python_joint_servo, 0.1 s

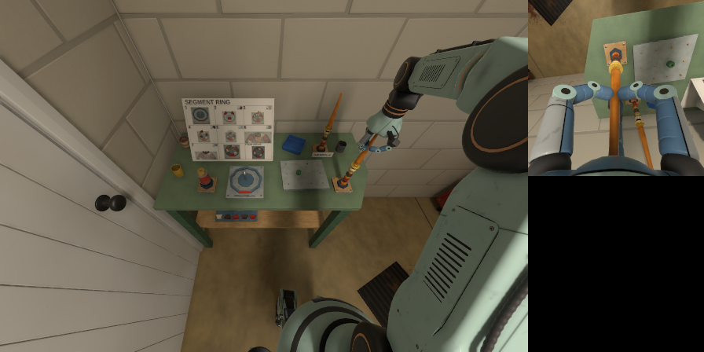R joints 7 26 81 1 65 -70, 545 -63 254, 1 1 -100, 46 89 1, 9, tips 0 -13 133, 10 5 132, -11 8 133. Torso joints 292. Base. Camera 42 223 713, 57 10 -82, 18 -98 0
arm.servo_j([0.120, 0.459, 1.417, 0.024, 1.140, -1.223])
arm.gripper.move(0.009)
arm.move_thumb(0.000, -0.013, 0.133)
arm.move_index(0.010, 0.005, 0.132)
arm.move_middle(-0.011, 0.008, 0.133)
torso.move(0.292)
base.move(0.000, 0.000, 0.000)

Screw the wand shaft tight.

arm.servo_j([0.121, 0.463, 1.410, 0.028, 1.149, -0.746])
arm.gripper.move(0.000)
arm.move_thumb(0.000, 0.000, 0.124)
arm.move_index(-0.006, -0.003, 0.118)
arm.move_middle(0.005, -0.005, 0.118)
